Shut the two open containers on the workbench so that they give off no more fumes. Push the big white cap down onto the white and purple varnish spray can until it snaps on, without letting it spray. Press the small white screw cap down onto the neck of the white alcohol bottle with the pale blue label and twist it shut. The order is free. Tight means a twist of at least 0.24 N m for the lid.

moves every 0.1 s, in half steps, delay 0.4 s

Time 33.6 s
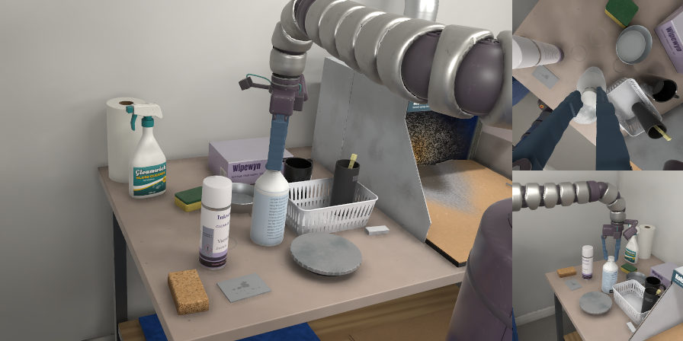C524 R526625541499600500514500599034e543532487

hold
hold
R505514497
R505516497
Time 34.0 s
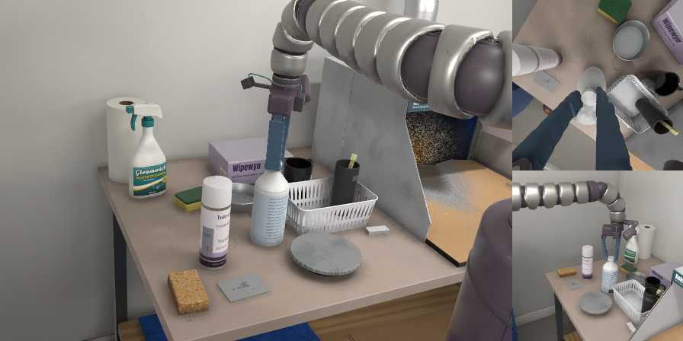C524 R526625541499600500522500597034e543532487

R507518496500506500500
R507520496500508500500
R509522495501512497500
R509522495499514498500
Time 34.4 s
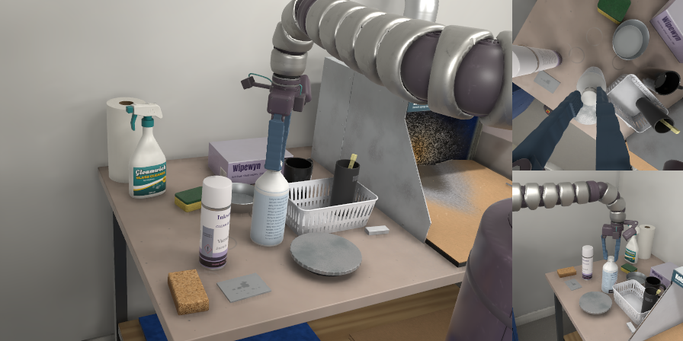C524 R526625541499600500523500597034e543532487

R509522495500516500500
R509522495501518497500
R509522495501516497500
R507522496501516497500
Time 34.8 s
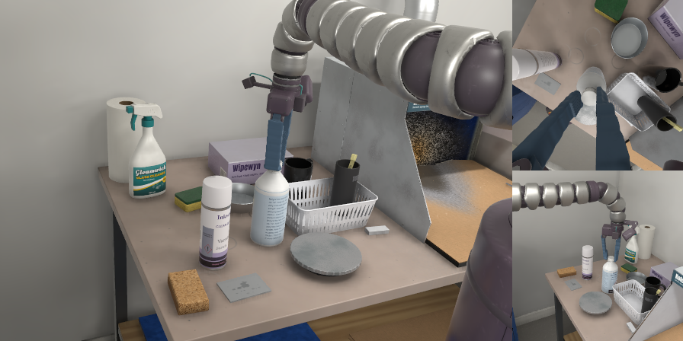C524 R527625541499600500529501596034e544532487

R507522496501516497500
R507522496501516497500
hold
hold
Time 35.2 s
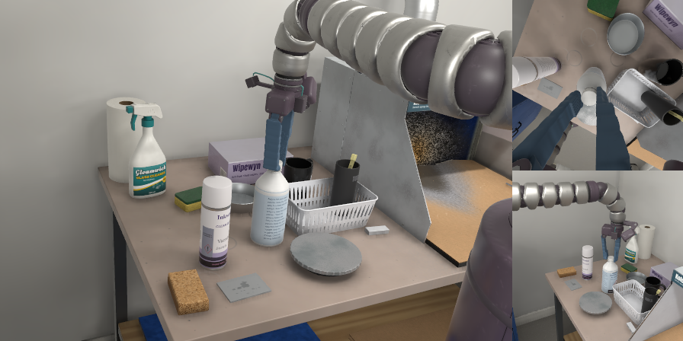C524 R527625541499600500539501592034e544532487

R508524498501506497500
R509526495501510497500
R509528495501512497500
R500498500500498500500
